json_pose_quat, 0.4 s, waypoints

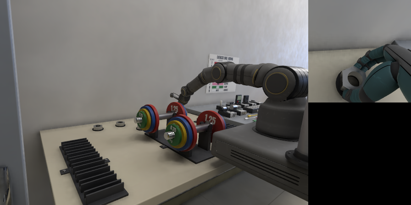R 725 -153 17, 25 23 -94, 67 -74 0, 38, tips 12 13 104, 20 63 105, 6 65 105. Base. Camera -155 649 301, 80 -57 -18, -57 -82 4
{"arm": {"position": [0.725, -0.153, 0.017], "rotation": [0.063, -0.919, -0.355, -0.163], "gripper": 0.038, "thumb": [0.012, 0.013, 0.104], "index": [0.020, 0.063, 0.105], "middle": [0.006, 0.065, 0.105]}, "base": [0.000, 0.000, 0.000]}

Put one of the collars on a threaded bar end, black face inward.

{"arm": {"position": [0.695, -0.145, 0.063], "rotation": [0.119, -0.910, -0.350, -0.189], "gripper": 0.023, "thumb": [0.014, 0.027, 0.102], "index": [0.020, 0.057, 0.104], "middle": [0.006, 0.058, 0.103]}}
